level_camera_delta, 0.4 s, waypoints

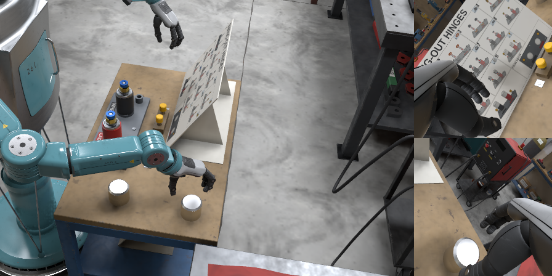R 31 1019 825, 0 100 0, 95 0 30, 73, tips 15 3 125, 21 91 125, 4 91 126. L -64 929 1375, 0 100 1, -84 0 54, 38, tips 15 -21 125, 21 -73 126, 4 -73 125. Base. Camera 1123, 6 71 71, 100 -8 0

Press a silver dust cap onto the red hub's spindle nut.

R511523489500503500499t500500500i500499500m500500500 L500500500500500500501t500500500i500500500m500500500 B500500500
